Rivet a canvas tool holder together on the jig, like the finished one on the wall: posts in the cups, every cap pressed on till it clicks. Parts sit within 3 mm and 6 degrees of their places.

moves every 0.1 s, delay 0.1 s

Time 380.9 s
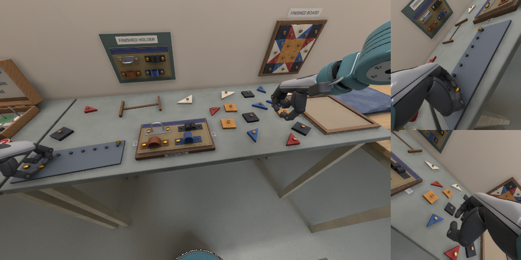C545 R564560327500600500485500599004t518533607i518561608m506544574e630525265 L381592300500600500481500402004t518467607i518441608m506457574e368538206 E491546

Lt501496498
Lt501495499i501505499m500500497
Lt500496499i501505498m500500497
Lm500500497
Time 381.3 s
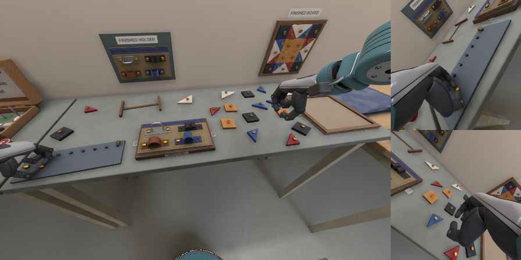C545 R564560327500600500485500599004t518533607i518561608m506544574e630525265 L381592300500600500481500402002t518466605i518441607m506457571e368538206 E491546

Lt500495498i501506497m500500497
Lm500500497
L500498500
L500489500m501500497
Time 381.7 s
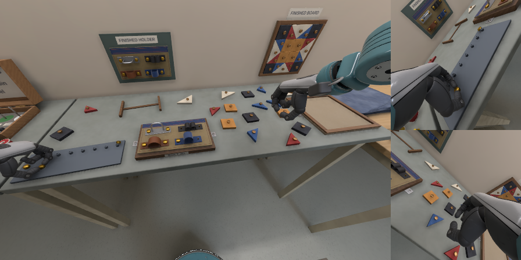C545 R564560327500600500485500599004t518533607i518561608m506544574e630525265 L381592300500600500481500402002t518466606i518441608m506456567e368538206 E491546

L502477501
L511465504
L521459508m500499498
L534465513
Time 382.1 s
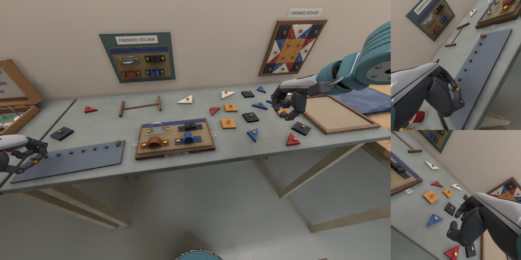C545 R564560327500600500485500599004t518533607i518561608m506544574e630525265 L383583301500600500481500402002t518466606i518442608m507456564e368537206 E491546

L545478516
L551490519
L553497519500499500500
L554500519e504494543
